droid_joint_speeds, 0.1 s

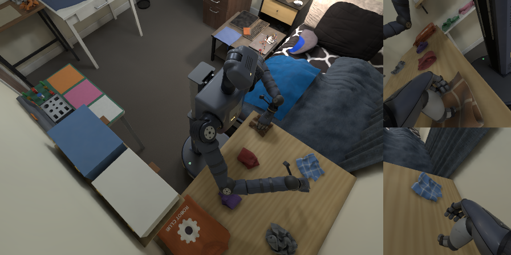R joints 45 19 -44 85 46 -68 -4, 610 -46 93, 3 2 -100, 71 70 3, 46, tips 15 16 124, 21 77 125, 4 77 125, -13 78 121, -28 79 109. L joints -27 55 -7 127 77 -64 -66, 247 228 -3, 0 -2 -100, 0 100 -2, 42, tips 15 -18 124, 20 -75 125, 4 -74 125, -12 -69 122, -27 -71 110. Torso joints 720. Base. Camera 301 -566 1310, -29 33 -90, 79 62 -3

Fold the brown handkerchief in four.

[-0.01, 0.01, 0.00, 0.01, 0.00, 0.00, 0.00, 0.52, 0.000, 0.000, 0.000, 0.000, 0.000, 0.000, 0.000, 0.000, 0.000, 0.000, 0.000, 0.000, 0.000, 0.000, 0.000, -0.24, 0.14, 0.31, 0.19, 0.14, 0.06, 0.12, 0.57, 0.000, 0.000, 0.000, 0.000, 0.000, 0.000, 0.000, 0.000, 0.000, 0.000, 0.000, 0.000, 0.000, 0.000, 0.000, 0.000, 0.000, 0.000, 0.00]
